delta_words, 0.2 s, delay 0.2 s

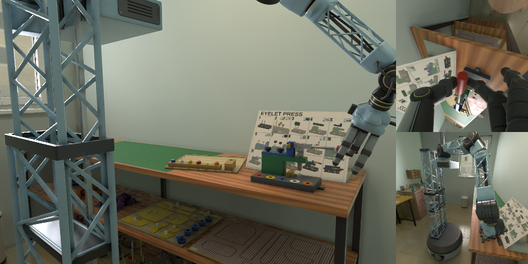R 515 177 925, -14 83 54, -51 41 -76, 13, tips 0 -20 175, 30 94 177, 0 17 177, -30 95 176. Base. Camera 332, 0 12 99, 100 1 0

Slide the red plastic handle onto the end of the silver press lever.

R left 7 down 1 away 5 cw 1 close 13t500529485i500500500m500456473r500500500 B500500500
